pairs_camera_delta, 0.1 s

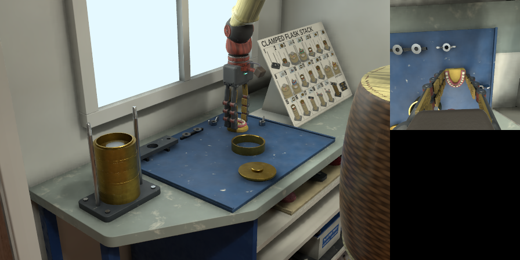R 134 -35 1441, 2 92 39, 67 -30 68, 55. Base. Camera 568, -3 -92 -38

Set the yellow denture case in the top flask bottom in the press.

position x=+0 y=-1 z=+0 grip=-9 | base forward=+0 left=+0 turn_left=+0.0
